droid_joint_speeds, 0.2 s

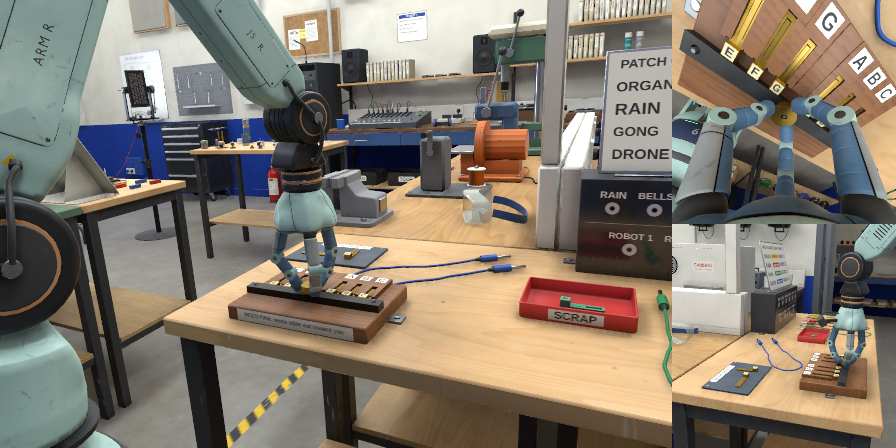R joints 19 9 124 5 38 61, 340 -119 53, 0 0 -100, 11 -99 0, 24, tips 0 -20 146, 19 7 146, -15 12 146. Torso joints 226. Base. Camera -289 -466 332, 88 41 -25, 41 -91 -6

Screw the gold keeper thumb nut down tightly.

[0.00, 0.00, 0.00, 0.00, 0.00, -0.64, 0.80, 0.000, -0.039, 0.008, 0.052, 0.021, 0.012, -0.043, 0.032, 0.012, 0.000, 0.000, 0.000, 0.00]
